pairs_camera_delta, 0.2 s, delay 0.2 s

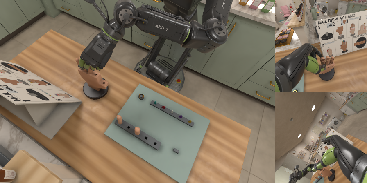R -354 -496 614, 45 69 -57, -89 36 -27, 96, tips 15 -12 123, 21 106 124, 4 106 125, -13 107 122, -28 104 102. L -180 -104 560, -45 22 86, 44 -78 43, 16, tips 16 -26 124, 16 -68 125, 6 -44 68, -10 -40 59, -22 -40 54. Base. Camera 643, 1 -48 -87

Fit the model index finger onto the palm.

R: position x=+0 y=+0 z=+0 | L: position x=+2 y=-5 z=-11 grip=+2 thumb thumb_x=-1 thumb_y=+1 thumb_z=+1 index index_x=-1 index_y=-1 index_z=+1 middle middle_x=+0 middle_y=+0 middle_z=+5 ring ring_x=+0 ring_y=+0 ring_z=+6 little little_x=+0 little_y=+0 little_z=+4 | base forward=+0 left=+0 turn_left=+0.0
